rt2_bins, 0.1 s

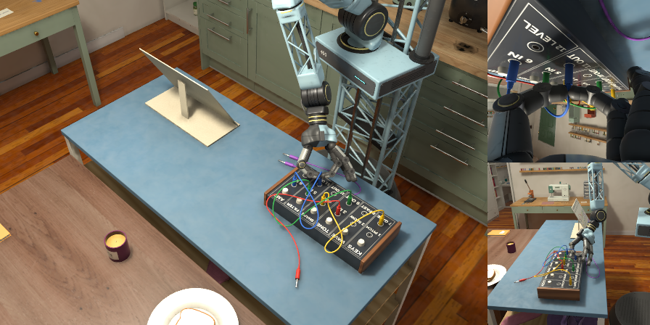R 495 351 99, 34 64 -69, -88 48 1, 0, tips 0 -13 155, 30 100 174, 0 9 158, -30 100 174. Base. Camera 1332 1197 1325, -38 -60 -70, -84 54 0

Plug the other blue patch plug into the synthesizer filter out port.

0 128 128 129 128 128 128 255 128 127 128 128 129 128 128 130 130 128 129 128 128 128 128
